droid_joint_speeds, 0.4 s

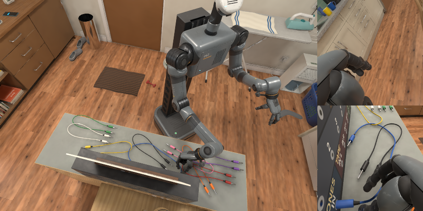R joints 20 4 6 80 -34 -111 159, 522 -418 62, 39 -39 -84, -89 -40 -22, 12, tips 17 27 123, 25 66 125, 6 44 75, -13 41 66. L joints 9 17 -17 125 4 -93 26, 524 187 164, 0 0 -100, -100 0 0, 96, tips 17 13 122, 29 -106 123, 6 -107 125, -18 -107 121. Torso joints 714. Base. Camera 608 -681 1076, -43 30 -85, 50 86 5

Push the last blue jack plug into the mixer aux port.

[-0.49, 0.14, -0.07, 0.67, 0.07, 0.10, -0.54, 0.88, 0.000, 0.000, 0.000, 0.000, 0.000, 0.000, 0.000, 0.000, 0.000, 0.000, 0.000, 0.000, 0.00, 0.00, 0.00, 0.00, 0.00, 0.00, 0.00, 0.00, 0.000, 0.000, 0.000, 0.000, 0.000, 0.000, 0.000, 0.000, 0.000, 0.000, 0.000, 0.000, 0.000, 0.000, 0.000, 0.000]
